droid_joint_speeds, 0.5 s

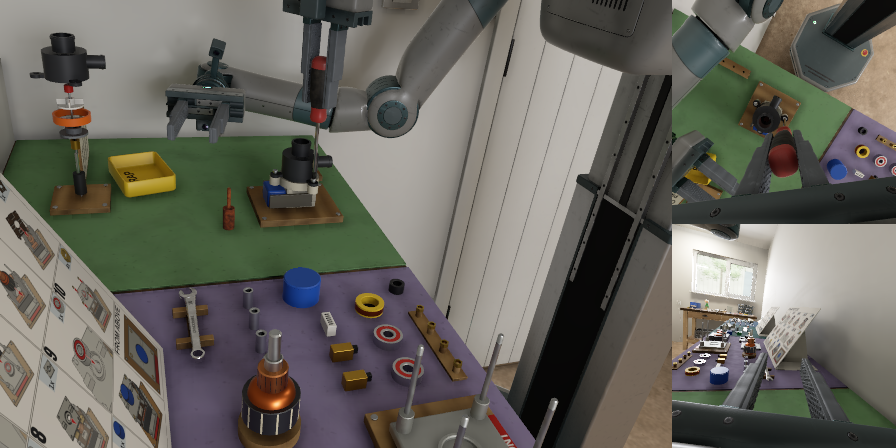R joints 23 8 15 74 92 -92 98, 655 -155 154, 26 97 0, 97 -26 0, 50. L joints 86 -2 -93 100 85 -88 -41, 462 -145 212, 0 0 -100, -60 80 0, 29. Torso joints 870. Base. Camera 734 712 484, -31 -82 -48, -95 30 10

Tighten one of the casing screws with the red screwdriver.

[0.00, 0.00, 0.00, 0.00, 0.00, 0.00, 0.00, 0.61, 0.05, -0.01, -0.06, 0.02, 0.03, 0.07, -2.10, 1.00, 0.000, 0.000, 0.000, 0.000]
